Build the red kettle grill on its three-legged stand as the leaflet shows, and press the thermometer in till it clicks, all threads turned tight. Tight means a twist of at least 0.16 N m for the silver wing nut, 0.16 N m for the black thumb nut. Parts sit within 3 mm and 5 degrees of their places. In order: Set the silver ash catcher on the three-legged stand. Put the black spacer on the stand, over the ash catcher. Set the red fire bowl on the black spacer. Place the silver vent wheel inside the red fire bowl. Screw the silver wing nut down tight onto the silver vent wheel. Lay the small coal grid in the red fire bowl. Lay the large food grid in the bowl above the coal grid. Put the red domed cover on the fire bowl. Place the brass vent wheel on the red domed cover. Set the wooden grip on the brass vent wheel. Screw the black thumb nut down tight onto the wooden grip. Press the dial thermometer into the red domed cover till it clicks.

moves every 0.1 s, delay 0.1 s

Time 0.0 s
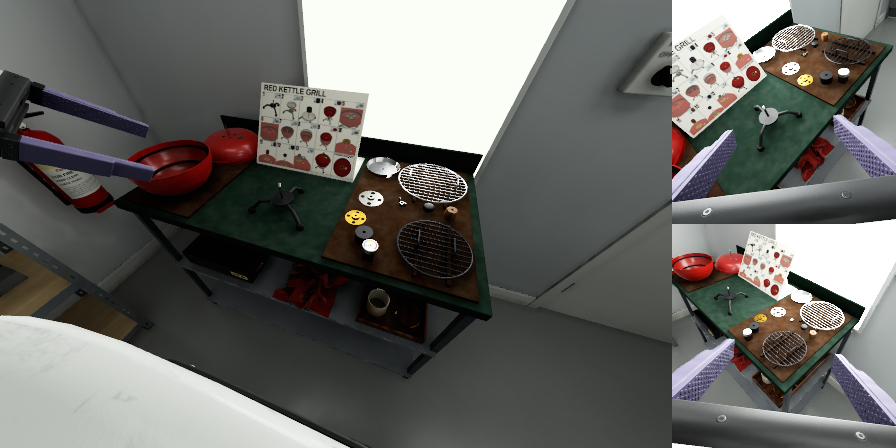C546 R595523272466555576593508536128e627552184 L419548340564562546550511414128e370565264

hold
B500500502
B500500509
B500500518
B500500527
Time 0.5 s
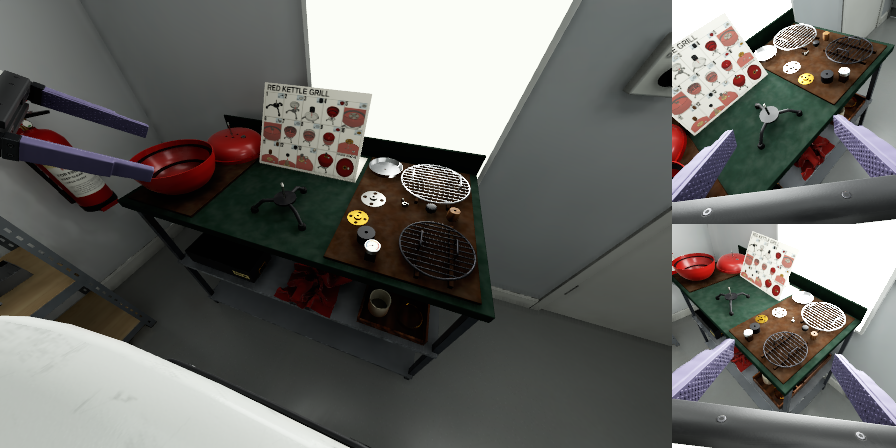C546 R595523272466555576593508536128e627552183 L419547340564562546550511414128e370565265

L499500500 B500500535
R500500501 B500500543
L499500499 B500500550
B500500556
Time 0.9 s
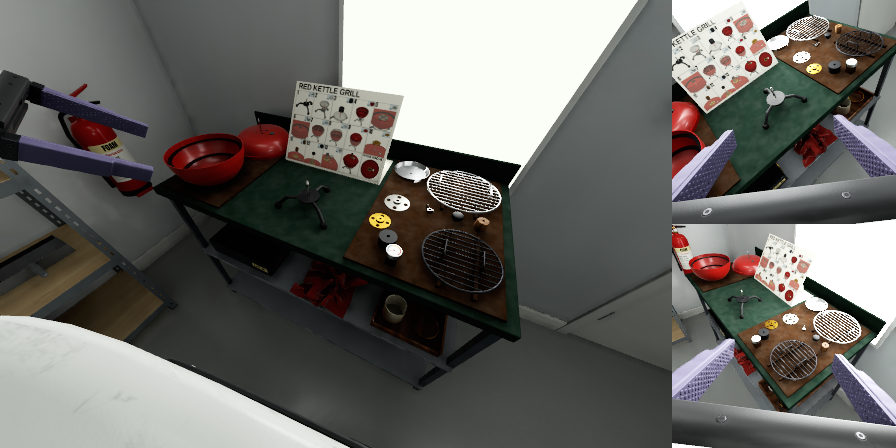C546 R595523272465555576593508536128e627551184 L418547340564562546550511414128e370565263

R499500500 B500500562
B500500568
B500500572
B500500575
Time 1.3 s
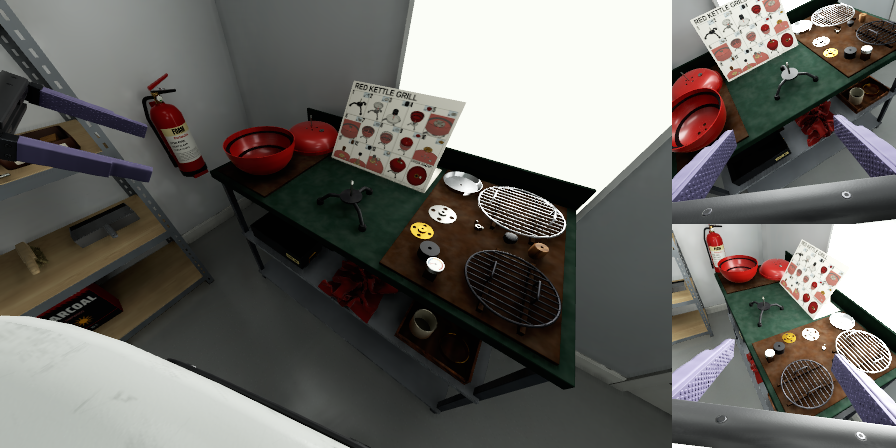C546 R595523272465555576593508536128e626551180 L418547340564562546550511414128e371565267

B500500578
L499500500 B500500580
B500500580
B500500579
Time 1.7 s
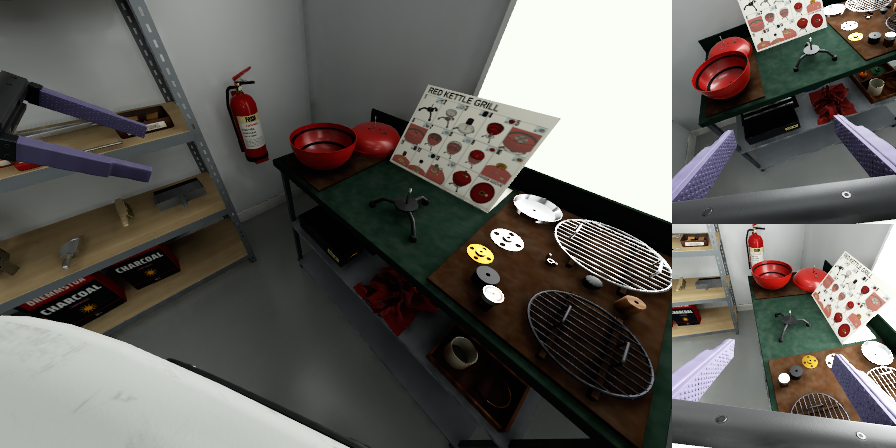C546 R595523272465555576593508536128e627551184 L418547340564562546550511414128e370565263

B500500577
B500500575
B500500572
B500500567
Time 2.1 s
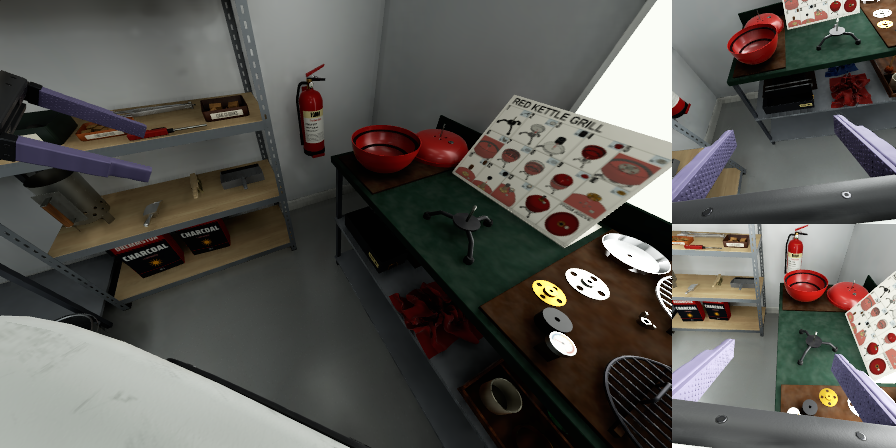C546 R595523272465555576593508536128e626551180 L418547340564562546550511414128e371565267

L501500500 B500500562
B500500556
B500500549
B500500542
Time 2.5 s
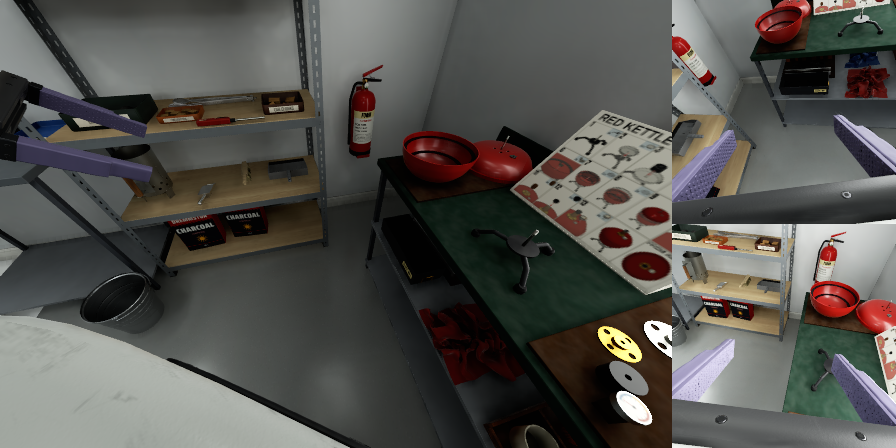C546 R595523272466555576593508536128e627551184 L418547340564562546550511414128e370565263

B500500535
L501500500 B500500526
B500500517
R501500499 L502500501 B500500509
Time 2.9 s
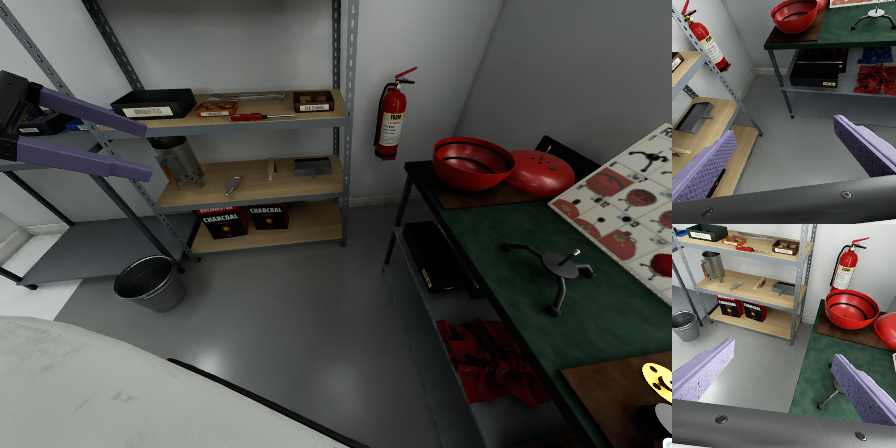C546 R595523272466555576593508536128e627551184 L418547340564562546550511414128e370565263

L501500501 B503500502
B511500499
B522500500
B533500501
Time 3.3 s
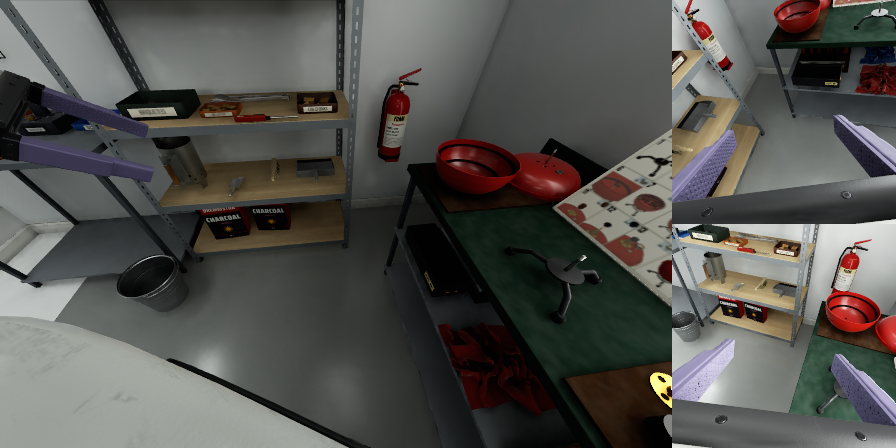C546 R595523272466554577593508536128e627552185 L419547340564562546550511414128e370565264

B542500500
B550500500
B556500500
B561500500
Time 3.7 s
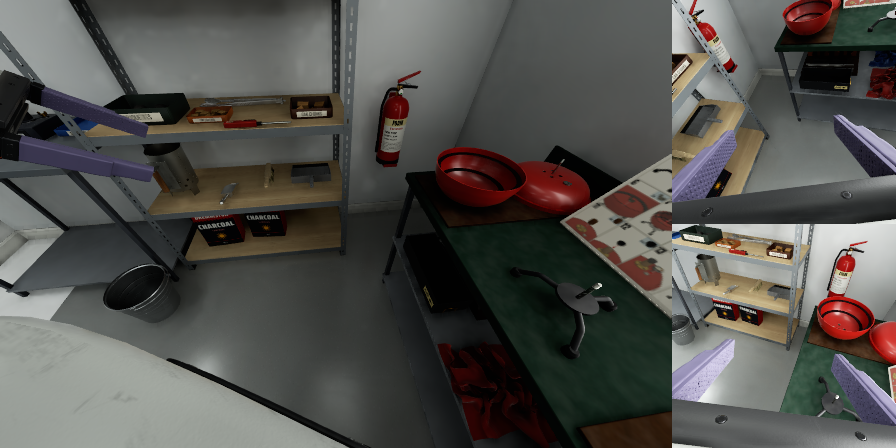C546 R595523272466554577593508536128e626552181 L419547340564562546550511414128e369565261

B564500500
B565500501
B564500501
B561500500
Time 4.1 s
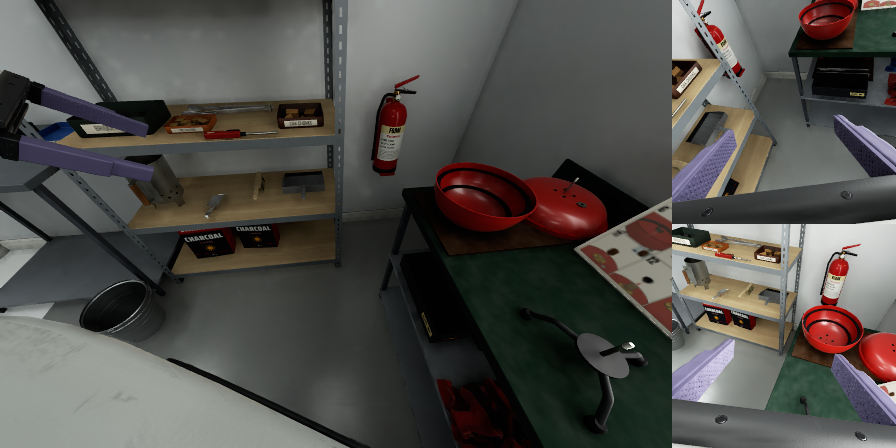C546 R595523272466555576593508536128e627552184 L419547340564562546550511414128e370565264

B557500500
B551500500
B543500500
B534500500
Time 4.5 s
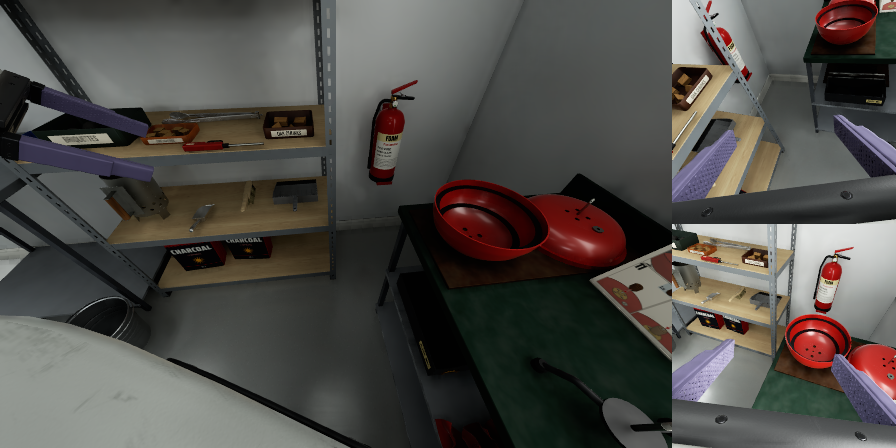C546 R595523272465555576593508536128e627551184 L419548340564562545550511414128e370565263

B524500500
B513500500
B504500499
B500500493
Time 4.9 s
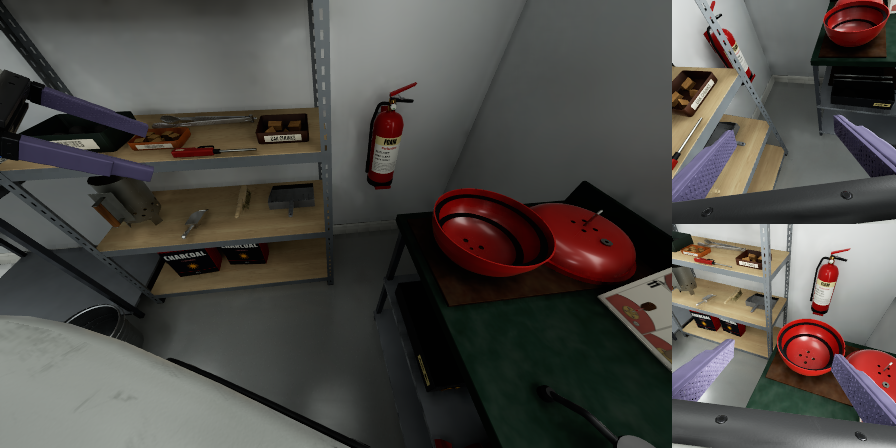C546 R595523272465555576593508536128e627551184 L419548340564562545550511414128e369565263

B499500484
B500500474
R501500500 L501500501 B501500466
R501500499 B501500457
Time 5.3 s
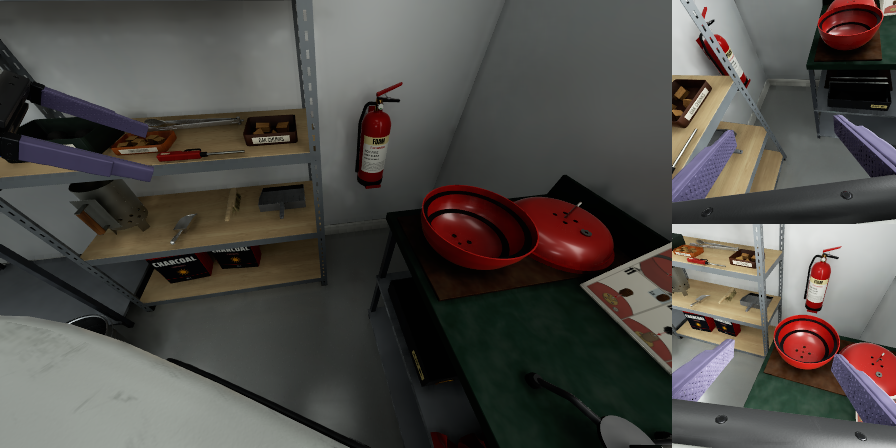C546 R595523272466555576593508536128e627552186 L419547340564562546550511414128e369565262

L501500500 B500500449
L501500500 B500500442
R500500499 B500500437
B500500432
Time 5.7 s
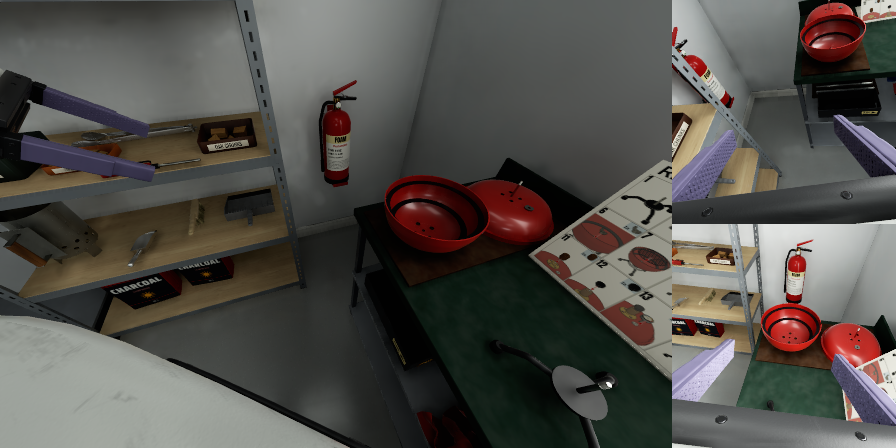C546 R595523272466555576593508536128e627552184 L419548340564562545550511414128e370565264

B500500427
B500500424
L501500500 B500500422
B500500421
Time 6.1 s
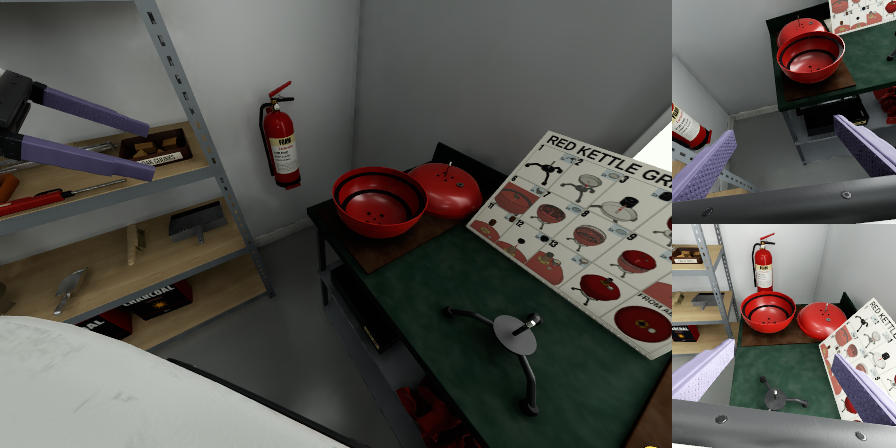C546 R595523272466555576593508536128e628552188 L419548340564562545550511414128e368565260

B500500421
B500500423
B500500426
B500500430
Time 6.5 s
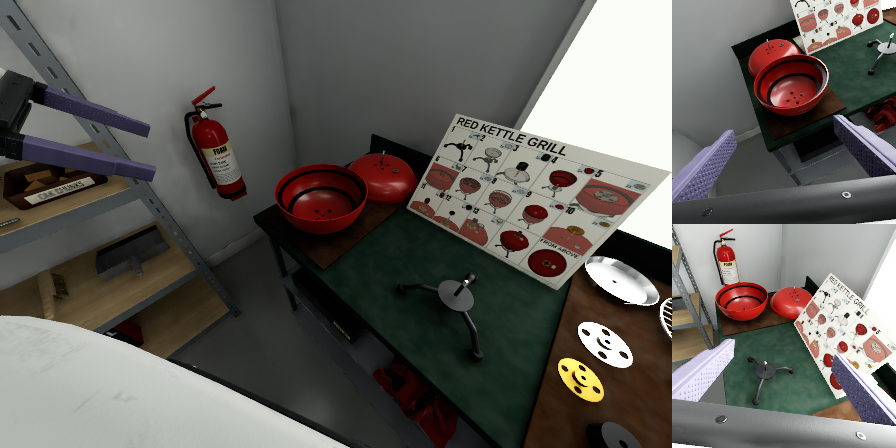C546 R595523272466554576593508536128e627552184 L419548340564562545550511414128e370565264

B500500434
B500500440
B500500446
L499500500 B500500454
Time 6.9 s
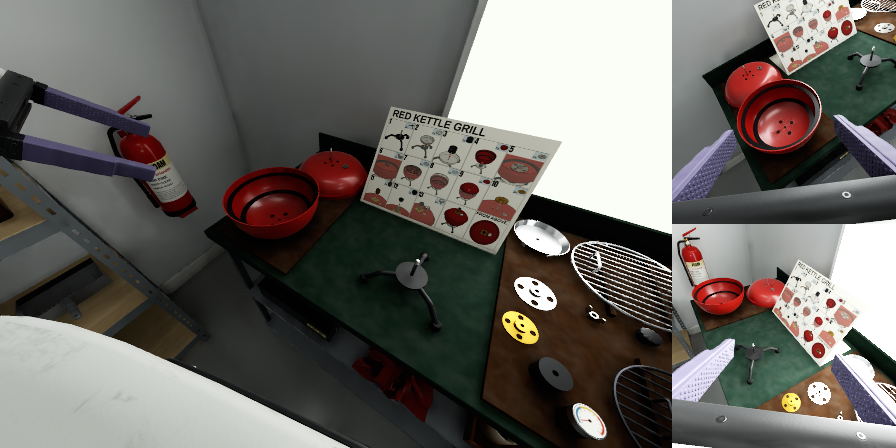C546 R595523272466554576593508536128e627552184 L419548340564562545550511414128e370565264

B500500462
L499500499 B500500470
B500500479
R499500501 B500500489
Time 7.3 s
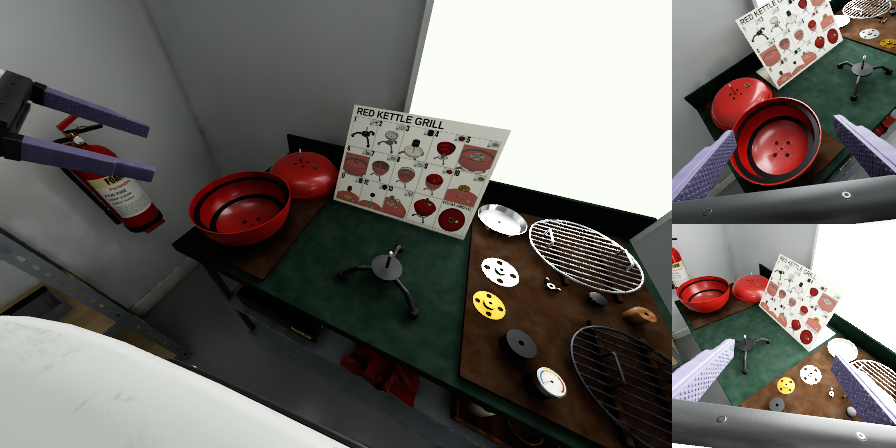C546 R595523272466555576593508536128e627552184 L419548340564562545550511414128e370565264

L499500500
hold
L499500500
hold
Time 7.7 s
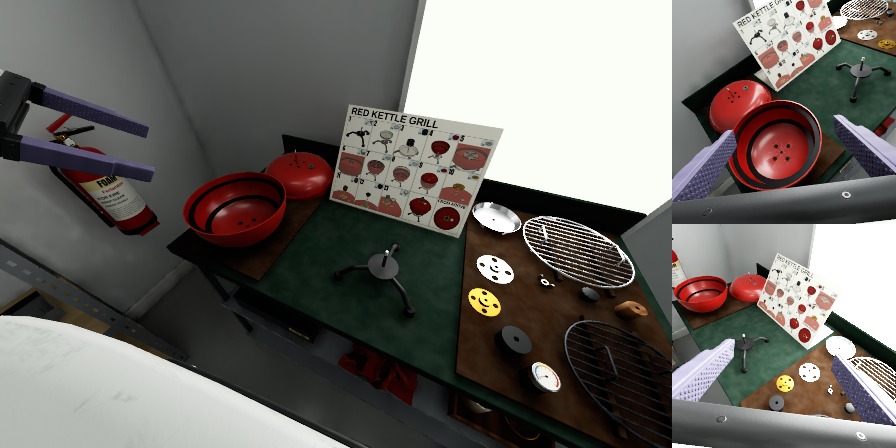C546 R595523272466555576593508536128e627552184 L419548340564562546550511414128e370565264

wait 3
R501501502
R503501504
R505502506501500501500
R507503508501500502500e500507504
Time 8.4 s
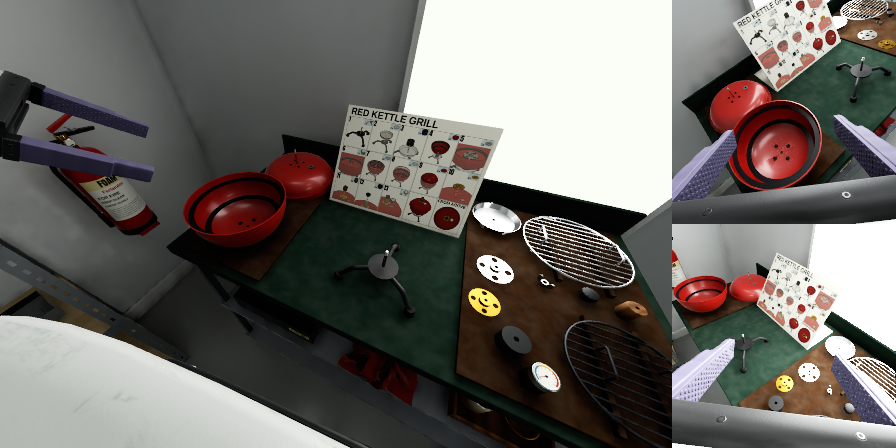C546 R596523273466555576593508536128e627552184 L419548340564562546550511414128e370565264

R508504510501499502500e501507508
R510505512502499501500e500507506
R511506514502500501500e500507506
R511509516501500502500e500508508
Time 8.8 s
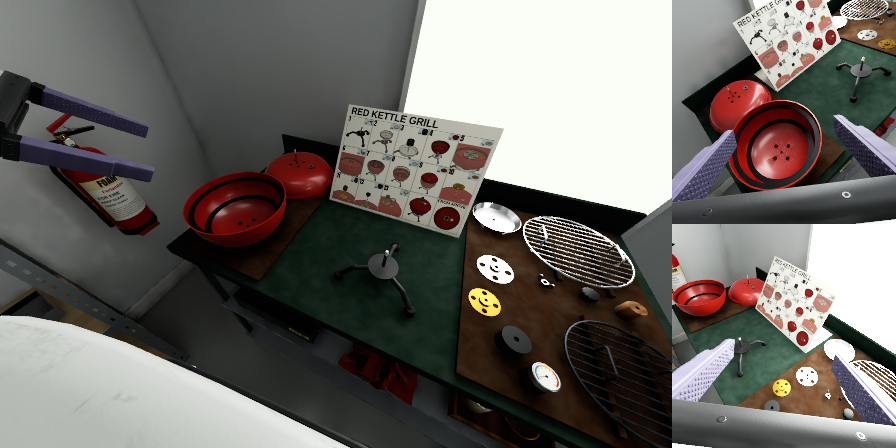C546 R599525277463552577592510537128e627554186 L419548340564562546550511414128e370565264

R512511519501499502500e500509509
R512513521501499501500e500510510
R512515523501499501500e500510512
R511517526501499500500e500510514
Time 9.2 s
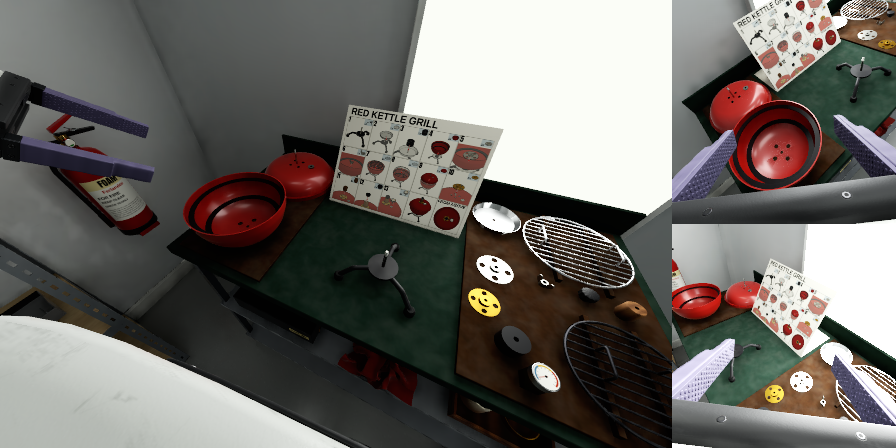C546 R605530285461550577591511539128e627558190 L419548340564562546550511414128e370565264

R510520528501498499500e500510515
R508523530501498499500e500509517
R506526532500497498500e500509518
R504528533499497497500e500507520
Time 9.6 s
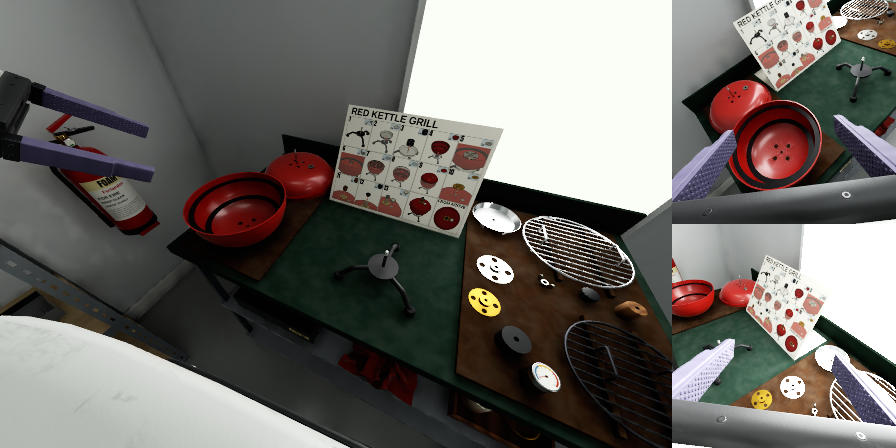C546 R609540300458550576590510542128e627562199 L419548340564562546550511414128e370565264

R501530534499497496500e499507521
R498533534499496495500e498506521
R496535535499495493500e499503522
R493536534498494491500e499501523
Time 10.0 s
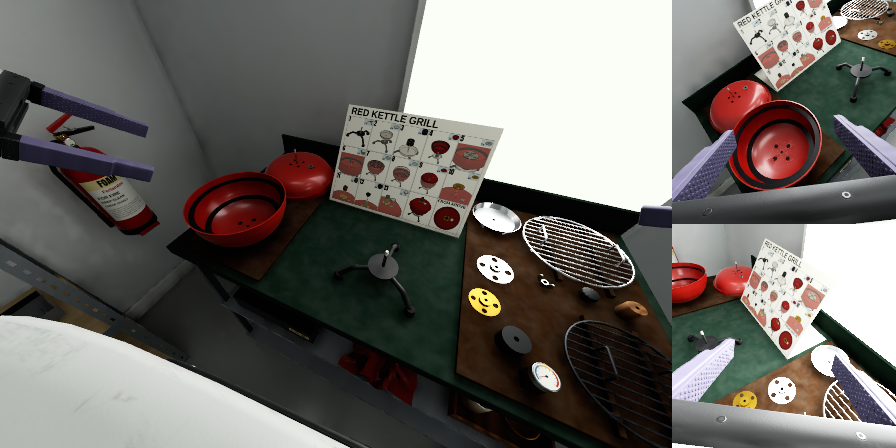C546 R609552313457553573588506547128e627565207 L419548340564562546550511414128e370565264

R491536533498494490500e498500524
R490537532498494489500e498498523
R490538529498493488500e498497523
R491537527498492486500e498495523
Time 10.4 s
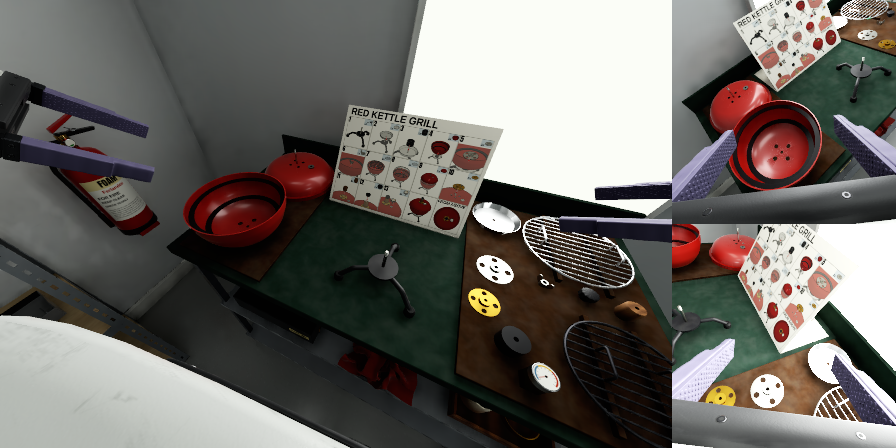C546 R605571329459563566582493557128e626564221 L419548340564562546550511414128e370565264

R492535525498492485500e498491523
R493533523498492484500e497491522
R496532520497492484500e496491522
R499531517497492483500e496491520
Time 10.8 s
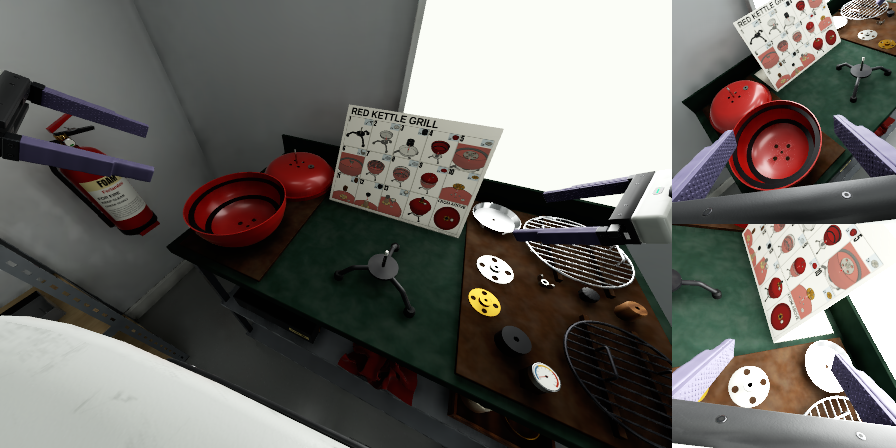C546 R602586340467574558570478568128e624560231 L419548340564562546550511414128e370565264

R502527515498492483500e497488518
R504524513498492483500e497487517
R508521512498492483500e497486515
R510518511498492483500e496488515
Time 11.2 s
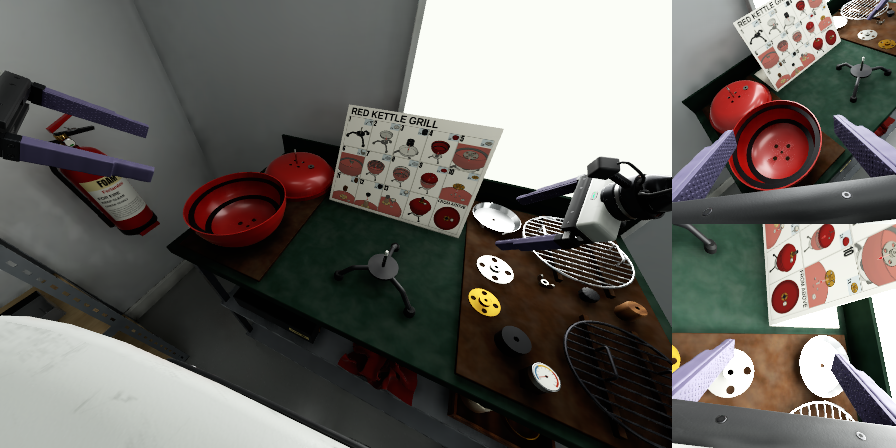C546 R603598347480583552553464577128e623554239 L419548340564562546550511414128e370565264

R512514509498493484500e496489513
R512512507498494485500e496489512
R514509506499495486500e497490510
R513507505499495488500e498489507
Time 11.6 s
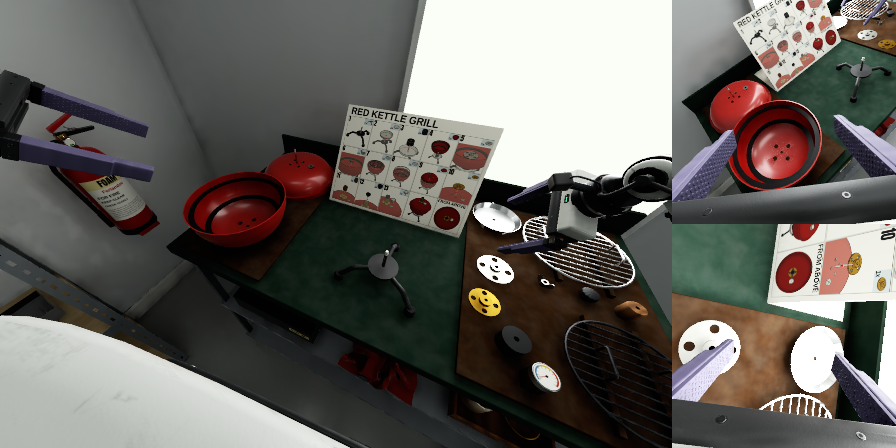C546 R608604350494587548536457583128e621551244 L419548340564562546550511414128e370565264

R513505504499495489500e498490507
R512503504499496491500e498491506
R509502503499497493500
R507501502499498494500
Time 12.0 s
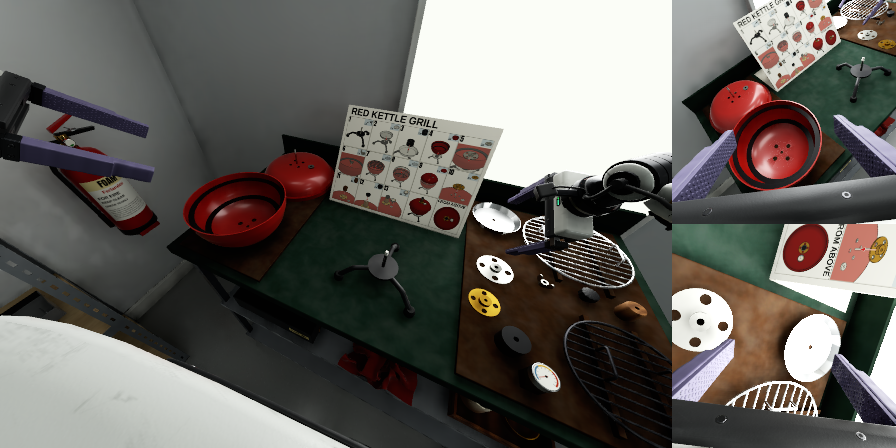C546 R614606353506588547521453586128e620546247 L419548340564562546550511414128e370565264

R505500501
R502500501500500499500
R500500500500500499500
hold
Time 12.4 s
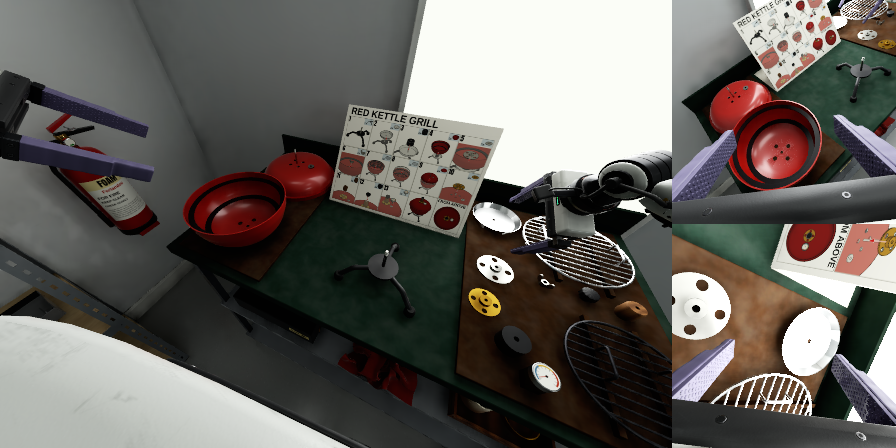C546 R616606353509588546518453586128e620546248 L419548340564562546550511414128e370565264

R500500500
hold
R501504502500500500460
R503511505500500500460
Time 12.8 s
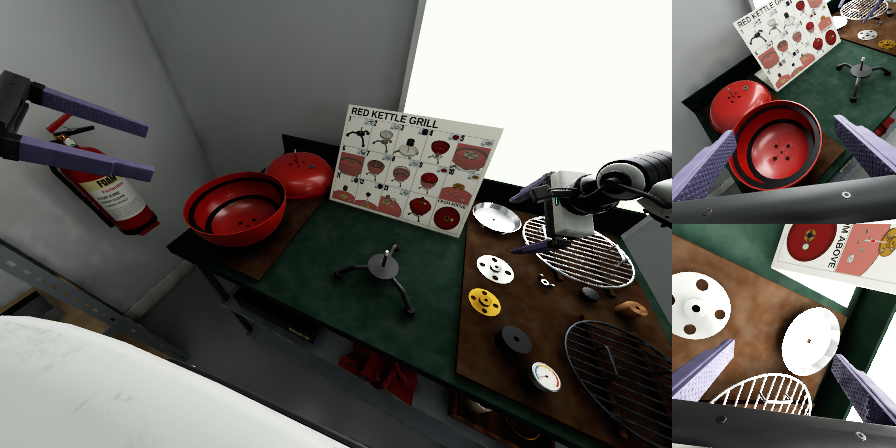C546 R615606353510588546518453586128e620546248 L419548340564562546550511414128e370565264

R504516507500500500460
R503515507
R501510505500500500460
R501505501500500500460
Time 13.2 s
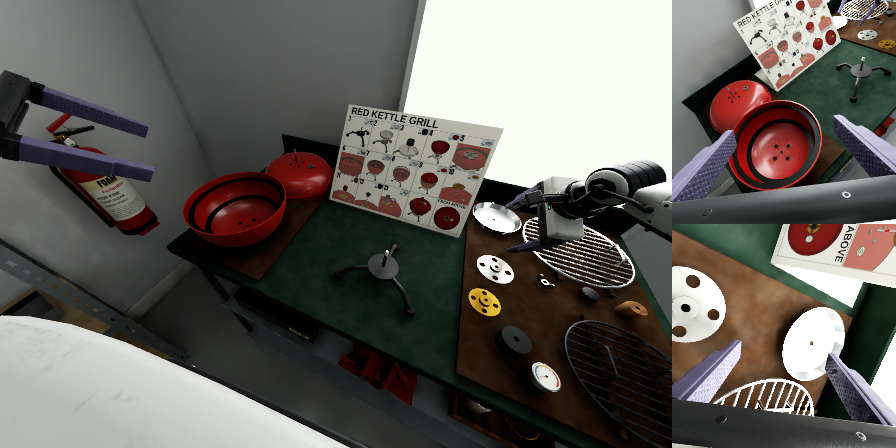C546 R617613356510588546518453586090e617549251 L419548340564562546550511414128e370565264

R500501500500500500460
R500499500500500500467
hold
hold
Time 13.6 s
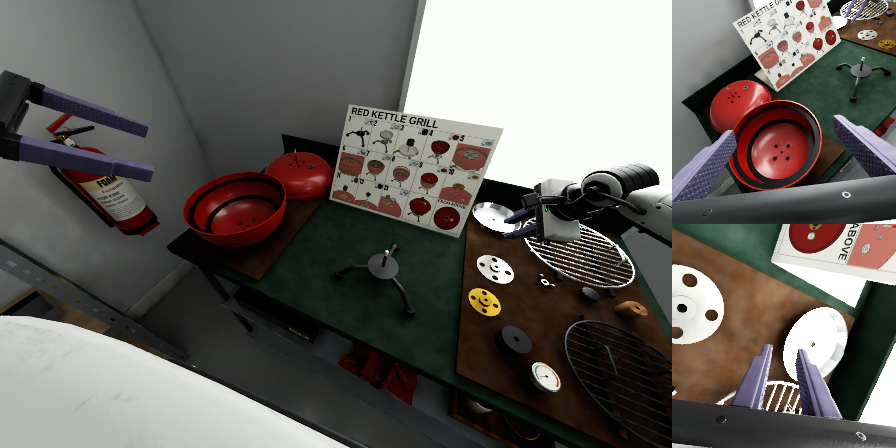C546 R617613356509588546518453586029e617549251 L419548340564562546550511414128e370565264

R500500500
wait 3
L501501500
L503502501
L505503501499501500500
L506504502498501501500e502500506
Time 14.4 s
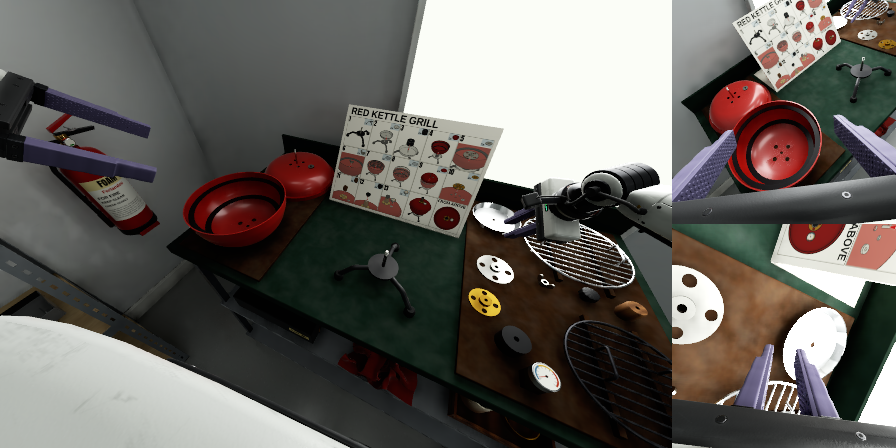C546 R617613356509588546518453586029e617549251 L420548340564562545550511414128e370565264

L508506502498501501500e503502508
L511507503498501501500e503502507
L513508503497501501500e503501508
L514508503497502501500e503501509
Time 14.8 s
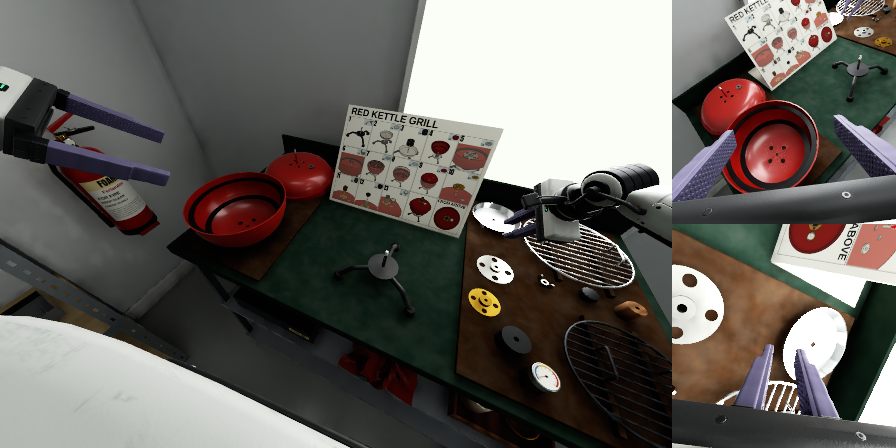C546 R617613356510588546518453586029e617549251 L424552342564565541548508413128e371566267

L516509503497502501500e503501509
L518510503497502502500e504501510
L519511502497502503500e505500512
L520511501496502503500e505500513
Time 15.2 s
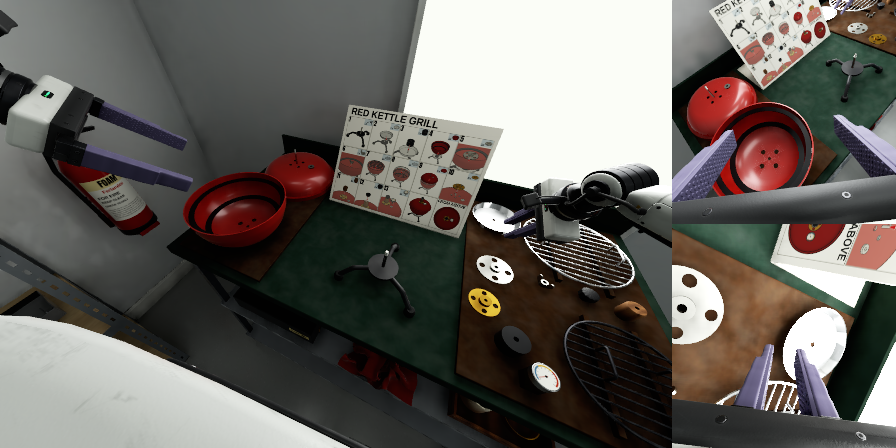C546 R617613356510588546518453586029e617549251 L432556343563569536545505411128e373566272

L521512501496502503500e505499513
L522512501497503504500e505499514
L522512500497503505500e506498515
L523512500497502505500e506496515
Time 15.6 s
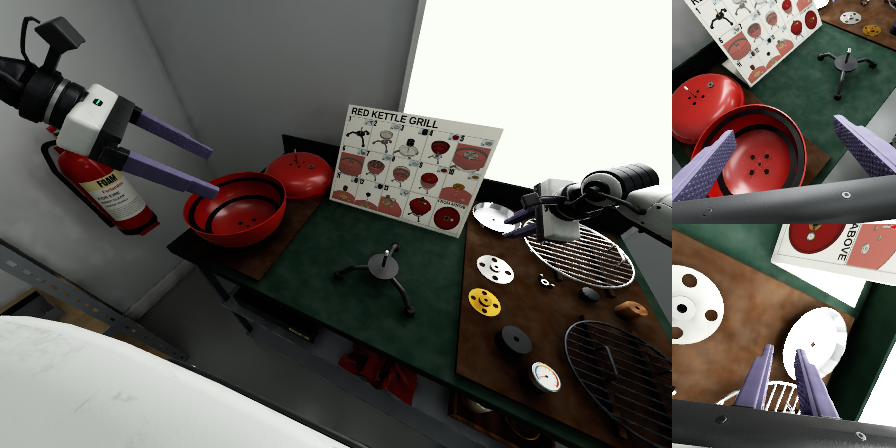C546 R617613356510588546518453586029e617549251 L441561343560574530542503409128e374565277

L523513499498502505500e506498513
L522514498498502506500e506497514
L520514497498502507500e507494515
L519513496498502507500e506493514
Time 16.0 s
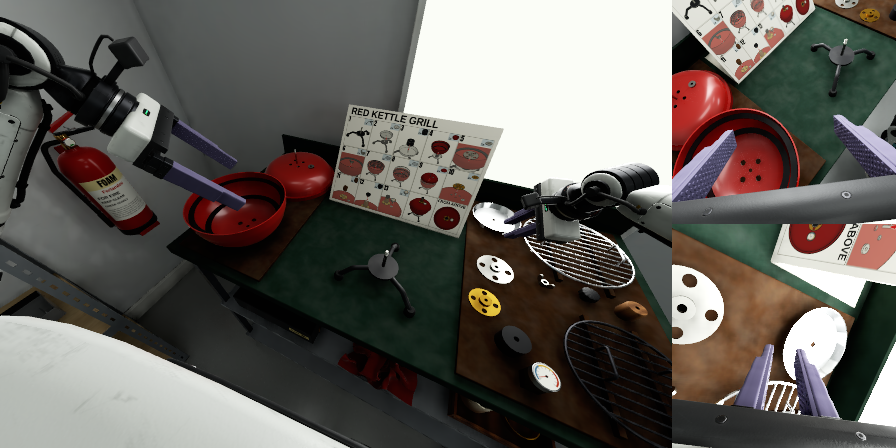C546 R617613356510588546518453586029e617549251 L452568342552582525538504408128e378562285

L518513496498502507500
L516514496499502508500e505490513
L514514496500501508500e506491512
L511514496500500509500e504489511
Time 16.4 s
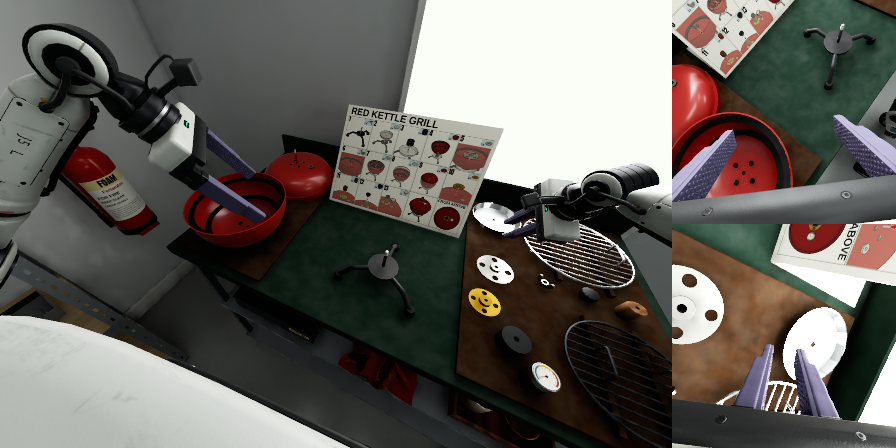C546 R617613356510588546518453586029e617549251 L459574341542588522536506407128e380558291

L509514496500500509500e503488510
L506514496501500509500e502487508
L504514496501500509500e503486508
L501513497501499509500e502486507
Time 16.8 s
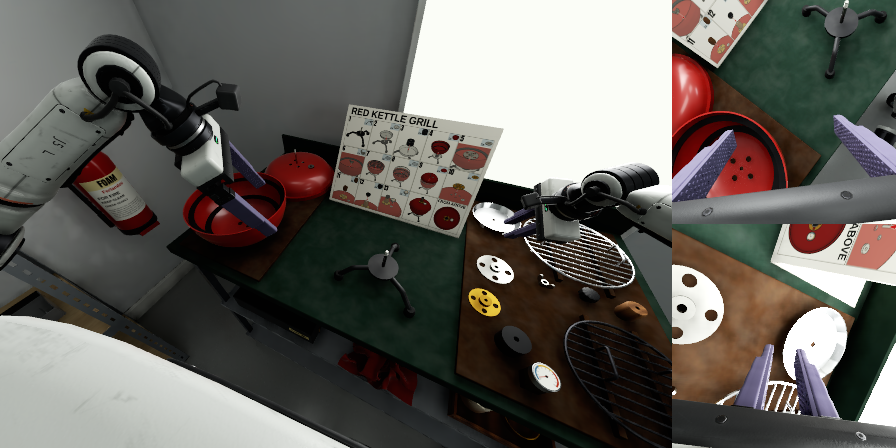C546 R617613356510588546518453586029e617549251 L462579339530592523535512407128e382554295

L499512497501499509500e501486506
L497512497502499509500e501487505
L495512497502498508500e502487504
L493511498502498508500e501487503
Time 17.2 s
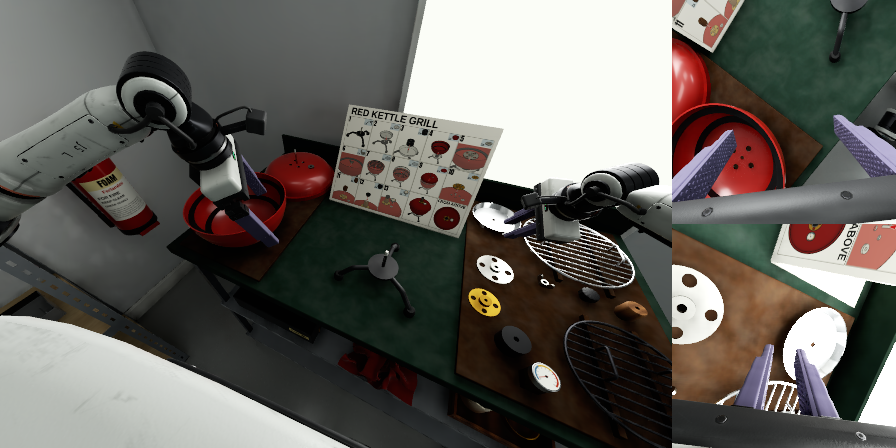C546 R617613356510588546518453586029e617549251 L461585338515595526535520408128e383546298

L492510499502498508500e501487503
L491509499502498507500e501488502
L490508499502497507500e501488502
L489508499502497507500e499488501
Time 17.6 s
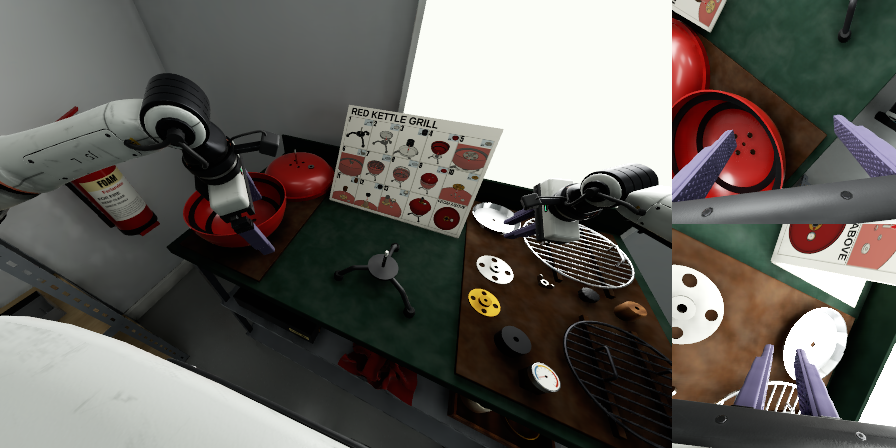C546 R617614356509588546518453586029e617549251 L456590337503595530535527410128e383541299

L489507499502498506500e499489500
L489506499502498505500e498491499
Re500499501 L489505499502497505500e499491499
L490505499502497505500e500492500
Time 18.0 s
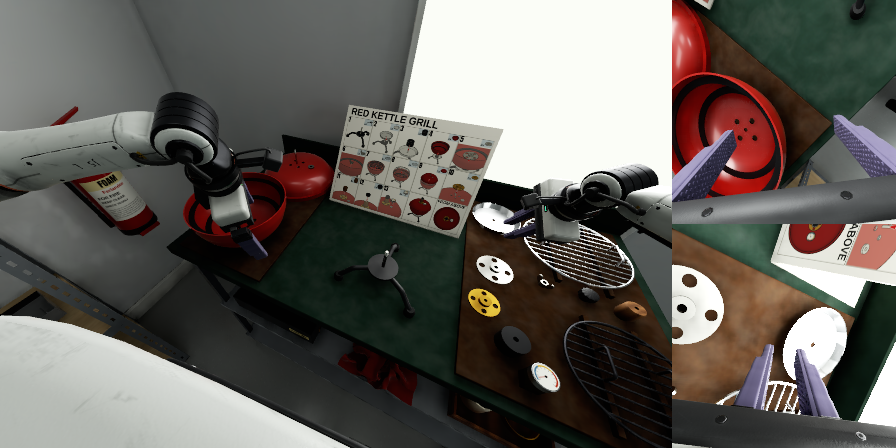C546 R617614356510588546518453586029e617549251 L452593337493594533536533413128e383537299

L491504499502498504500e500492499
L492503500501498503500e499495499
L492503499501498503500e499496499
L493503499501499503500e499495499
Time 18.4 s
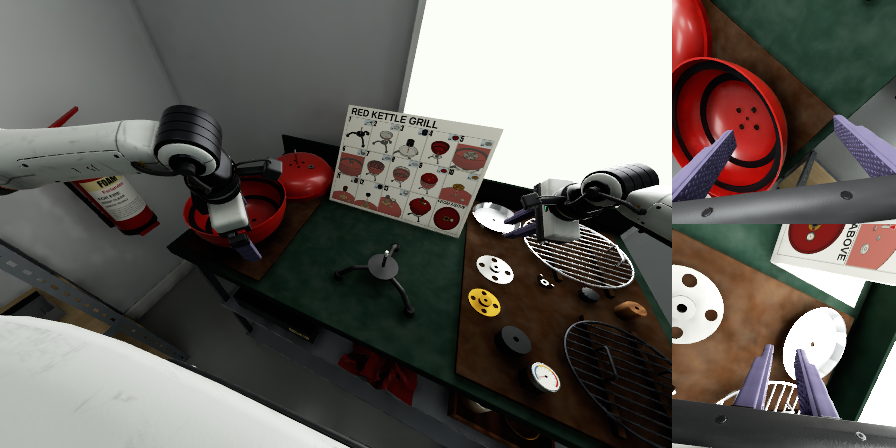C546 R617613356509588546518453586029e617549251 L448594337487593535537537415128e383534298

L495501500501499502500e499496499
L496501500e498497498
L497501500500499501500
hold
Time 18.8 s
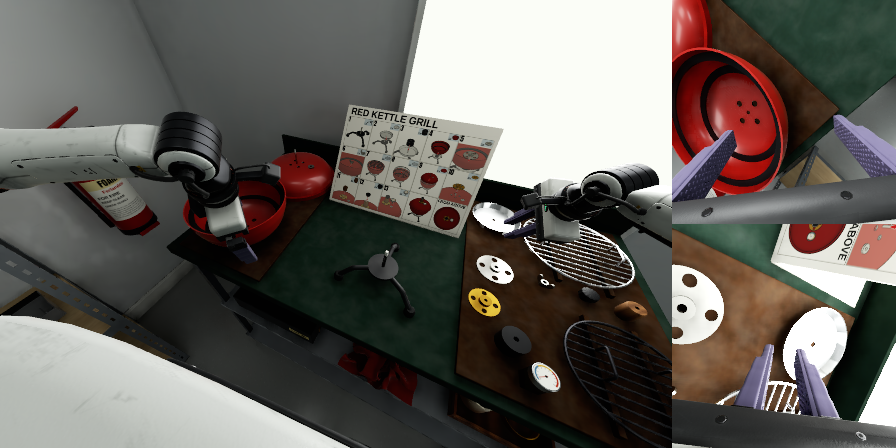C546 R617613356509588546518453586029e617548251 L446595336485592535537538416128e382532298

hold
R501506503500500500488 L500500500
R502512507500500500486
R502516508
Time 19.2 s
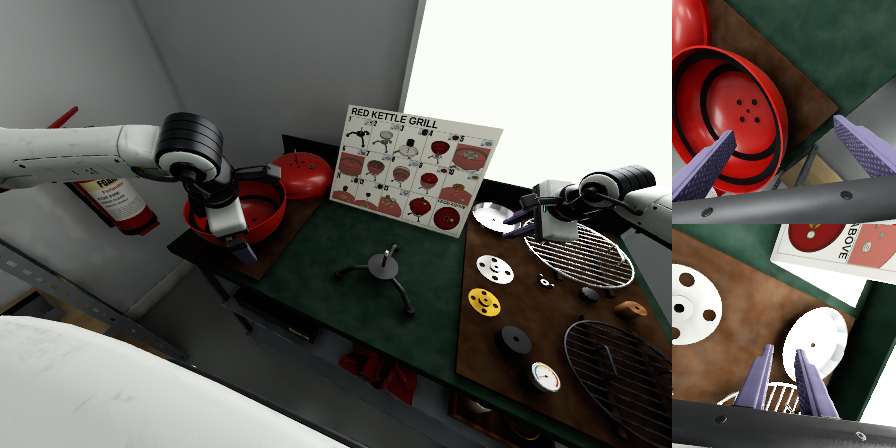C546 R617615357509588546518453586029e617549251 L446595337484592535538539416128e383532298

R502514507
R501511506
R501509504
hold
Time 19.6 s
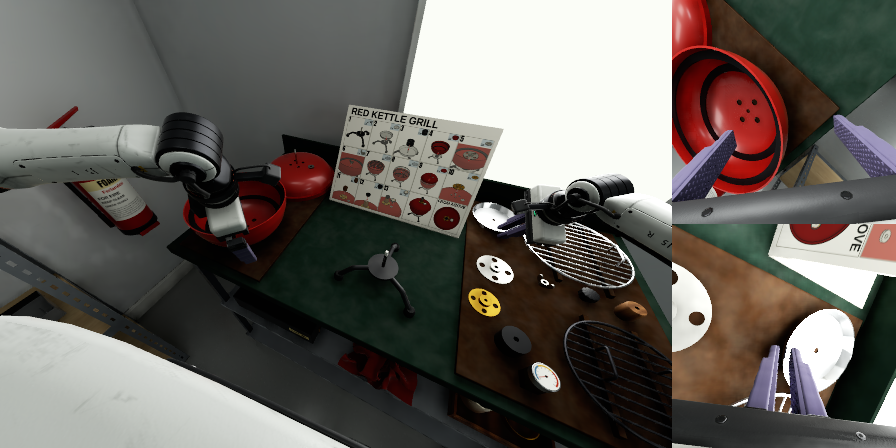C546 R618621360509588546518453587015e614552255 L446595336484592535537539416128e382532298

R500501501
R500501501500500500486 L500500500
hold
hold
hold
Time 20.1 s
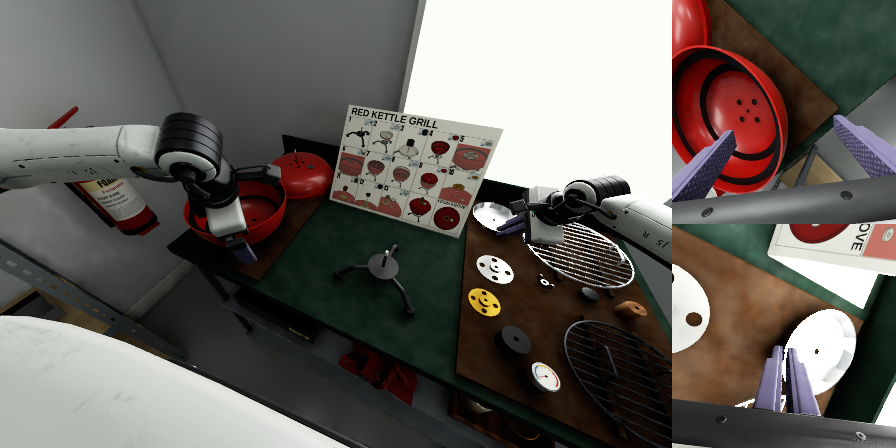C546 R618621361509588546518453587003e613552255 L446595336484592535538538416128e382533298

hold
hold
R499490497
R497479493500499500500
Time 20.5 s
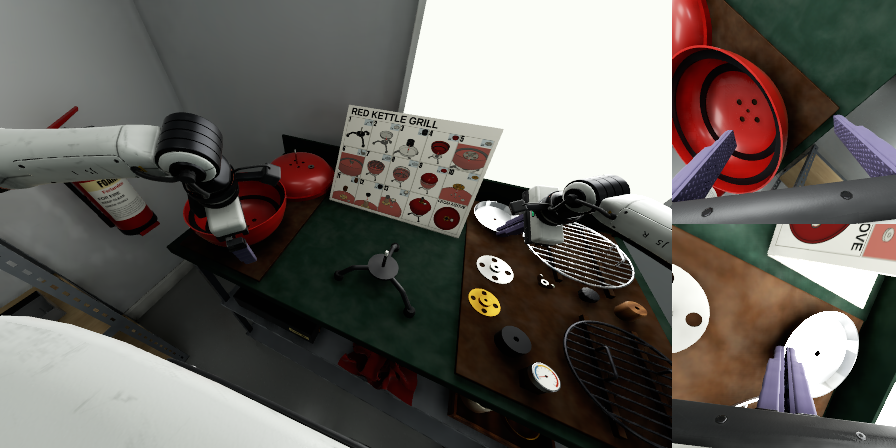C546 R618621360509588546518453587002e613552255 L446595336484592535538538416128e382532298

R492472482501496500500
R485473469500495500500
R478475461500494500500
R471478458500493501500
